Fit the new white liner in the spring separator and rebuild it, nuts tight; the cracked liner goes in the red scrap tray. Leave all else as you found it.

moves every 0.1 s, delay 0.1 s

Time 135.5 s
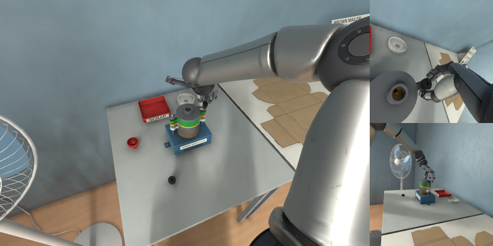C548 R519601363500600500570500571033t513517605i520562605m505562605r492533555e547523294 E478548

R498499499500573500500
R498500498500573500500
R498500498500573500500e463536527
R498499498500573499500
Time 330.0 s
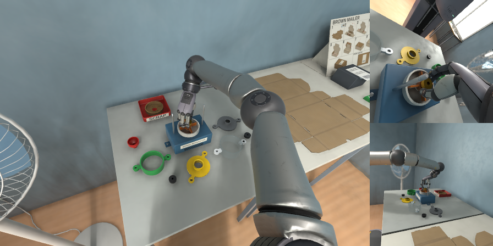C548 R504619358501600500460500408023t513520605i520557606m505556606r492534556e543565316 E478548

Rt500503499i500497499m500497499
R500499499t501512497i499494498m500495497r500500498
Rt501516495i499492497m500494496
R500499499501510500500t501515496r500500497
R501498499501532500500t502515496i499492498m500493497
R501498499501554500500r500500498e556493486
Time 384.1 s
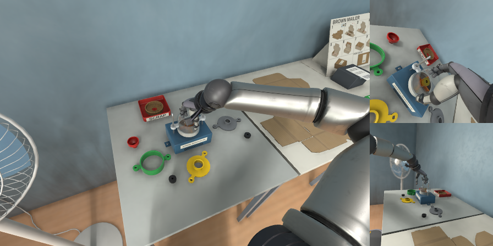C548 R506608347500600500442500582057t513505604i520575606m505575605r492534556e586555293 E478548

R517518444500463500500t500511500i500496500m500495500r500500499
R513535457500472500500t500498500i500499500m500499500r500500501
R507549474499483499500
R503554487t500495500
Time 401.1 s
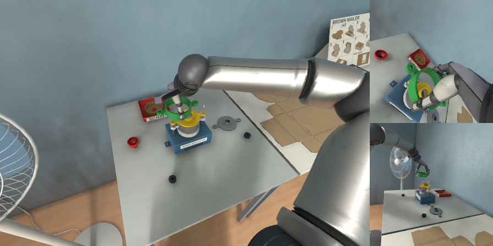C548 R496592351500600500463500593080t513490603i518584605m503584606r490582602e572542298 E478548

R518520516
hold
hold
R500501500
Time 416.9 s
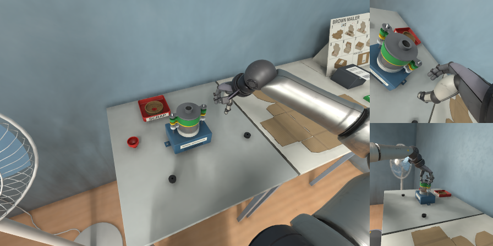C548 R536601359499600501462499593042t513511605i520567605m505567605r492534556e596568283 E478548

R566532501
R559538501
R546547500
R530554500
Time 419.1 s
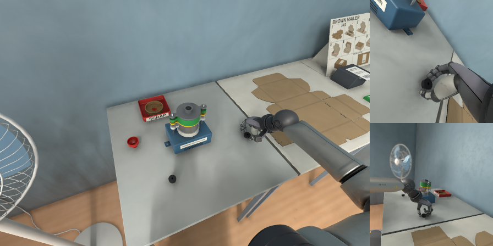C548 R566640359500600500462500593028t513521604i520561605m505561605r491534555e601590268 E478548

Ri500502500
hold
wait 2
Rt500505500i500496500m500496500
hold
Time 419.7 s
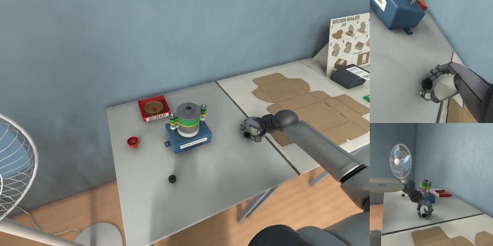C548 R566640359500600500462500593033t513517604i520563605m505563605r492534556e601589268 E478548

Ri500496500m500496500
Rt500503500i500496500m500496500
Rt500503500i500496500m500496500
Ri500496500m500496500
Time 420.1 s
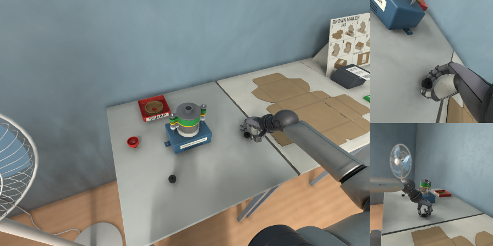C548 R566640359500600500462500593023t513522604i520558605m505558605r492534556e601589268 E478548

Rt500498500i500498500m500501500
Rt500507498i500498499m500497499r500500499
Rt501516496i499495499m500494498r500500497
Rt502522493i499492498m500490497
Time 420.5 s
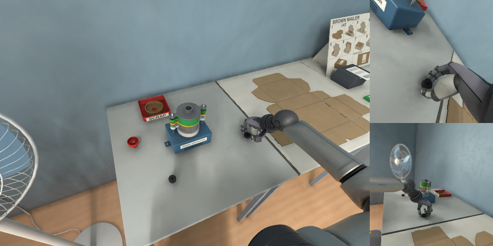C548 R566640359500600500462500593021t513523604i520556605m505557605r492534555e601590268 E478548

R499492500i499491498
R498480500i499489497m499489496r500500498
R490465500500499500500r500500498
R477451501500497499500r500500498
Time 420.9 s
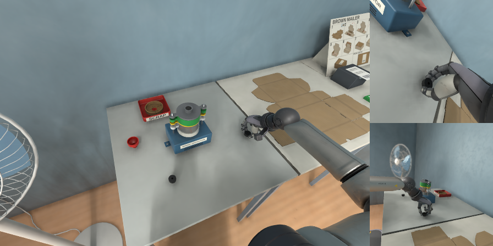C548 R565637359500600500462500593019t513524604i521556605m505557605r492534552e601589268 E478548

R462443503500494499500i498490497r500500498
R450442504500492500500
R443444505500491500500r500500498
R439446505500491500500
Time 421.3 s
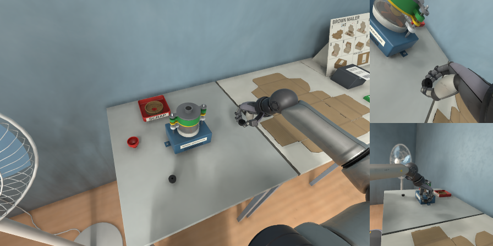C548 R554620361500600501457500590019t513524604i521555605m505556605r492534550e600583273 E478548

R438446505500491500500
R438447504500491500500r500501498
R439448504500488500500
R440450505500481500500
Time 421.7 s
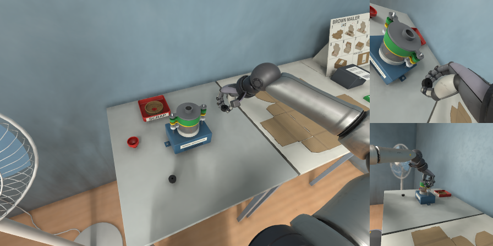C548 R534603362501600501447500585019t513524604i520555605m505556605r492535548e595567284 E478548

R449460504499471500500
R464475502499460500500r500501499
R480490501500452500500
R491500500500448501500
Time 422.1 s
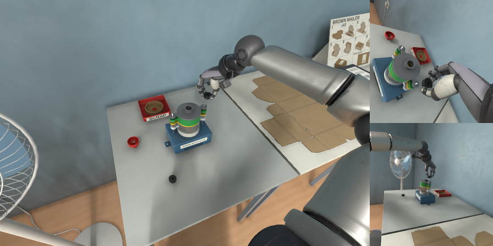C548 R520591363501600499423502564019t513524604i520555605m505556605r492535547e585553292 E478548

R496504500500447501500
R498506500500446501500
R498507499500446501500
R498508499500445501500
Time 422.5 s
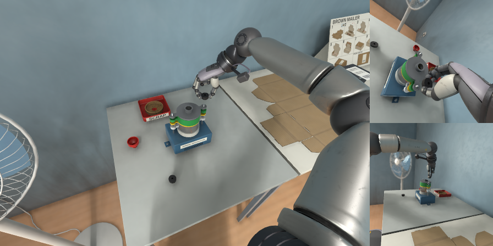C548 R518592364502600499401502510019t513524604i520555605m505556605r492536546e578553299 E478548

R499508499500446501500
R499507499500446501500
R499507499500450501500
R499507499500458501500
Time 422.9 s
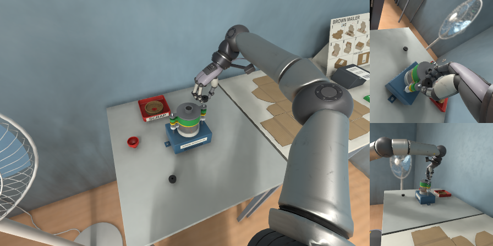C548 R518595364501600500412501452019t513524604i520555605m505556605r492536546e565554308 E478548

R499506499500470500500
R499504498500483500500
hold
hold
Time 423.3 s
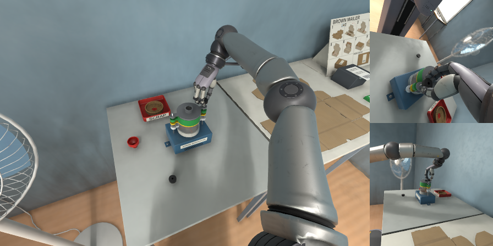C548 R518597364500600500432500427019t513524604i520555605m505556605r492536546e553556313 E478548

R500499499
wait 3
R500502499501499500500
R501505499
R501508499i498489497
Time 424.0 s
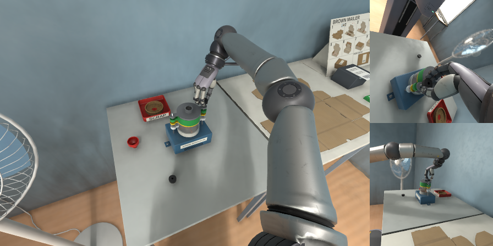C548 R518598364500600500433500426019t513524604i520555605m505556605r492536546e552557313 E478548

R501508499
hold
hold
hold
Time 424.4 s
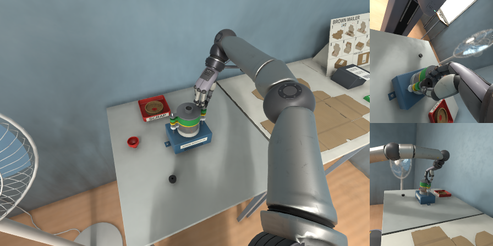C548 R519600364500600500433500425019t513524604i520555605m504556605r492536546e553558313 E478548

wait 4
R500500500500523500500e527500491
R500501500501546500500t501518494i498489496m501490496
R500500499501565500500
R500500499501572501500
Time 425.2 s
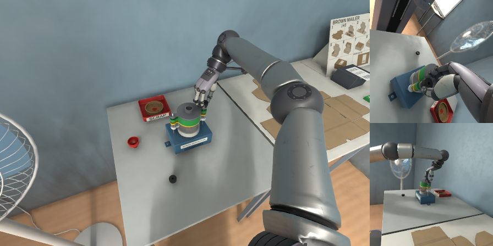C548 R519600364501600500421501439019t513524604i520555605m505556605r492536546e559557311 E478548

R499500499500571501500
R499500500500567502500e547500465
R499500500501560502500
R499500500501555502500
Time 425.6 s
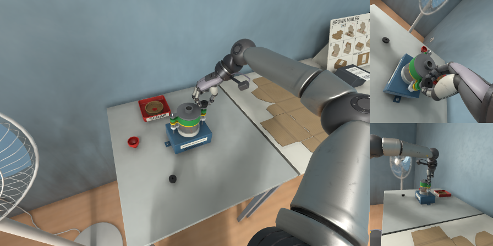C548 R519600364502600500401502511019t512524604i520555605m506557605r492536546e578555300 E478548

R499500500501552502500t503517495
R499500500501551502500e511494486
R500500500501550501500
R500500500501550501500
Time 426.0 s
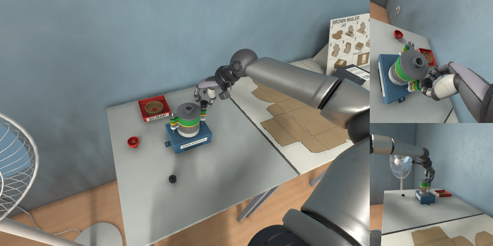C548 R518600364501600500424501565019t513524604i520555605m506556605r492536546e585554294 E478548

R500500500501550501500
R500500500501550501500e484478505
R500500500501550500500
R500500500501552500500
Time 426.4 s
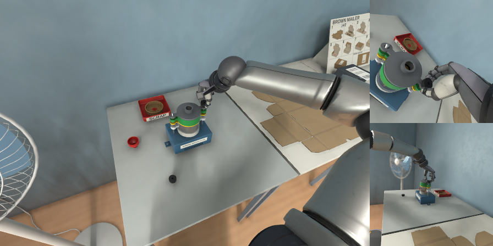C548 R518600364500600500470500595019t513523604i520555605m506556605r492536546e583548293 E478548

R500500500501558500500e461473516
R500500500501565500500t503519494i498490497m499491497
R500500500501571500500
R500500499501574500500e437486523
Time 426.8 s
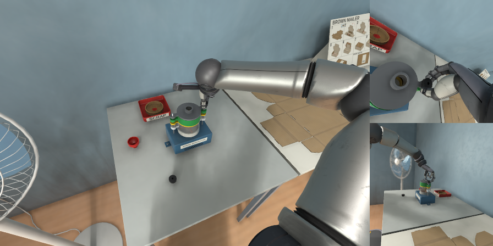C548 R518600364500600500531500595019t514523604i520555605m506555605r492536546e572540297 E478548

R499500499501575500500
R499500499501576500500e441506523
R499500499500576500500
R499500498500572500500e443511515
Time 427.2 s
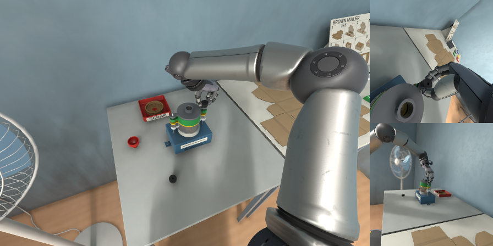C548 R519600364500600500591500542019t514522605i520554605m505554604r492536546e552536305 E478548

R499500498500552500500
hold
R499499499501512501500t501520493i498492497m500493497
hold
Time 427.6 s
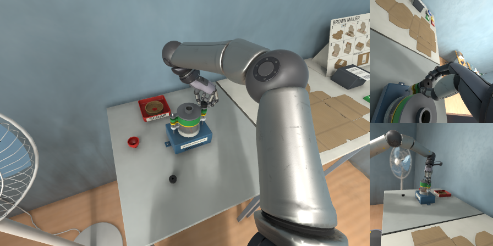C548 R519600363501600500598499480019t514522605i520554605m505555605r492536546e538539308 E478548

hold
hold
R499500498500497500500t501510498i500496499m500496499e498496498
R499500498500490500500t500499500i500499500m500499500e498490494
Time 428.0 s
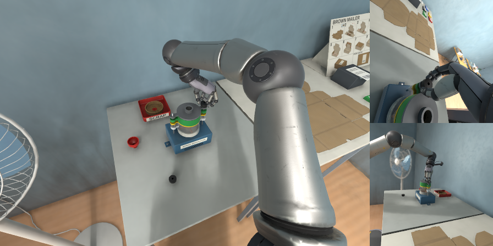C548 R518600364500600501597500476019t513523604i519555605m506556605r492536546e537540308 E478548

R500499499500471500500t500498500i500501500m500501500
R500499499500451500500t500497500i500502500m500502500
R500499499500435500500t500497500i500504500m500504500
R500499498500428499500t499496500i500505500m500505500r500499502e548479477
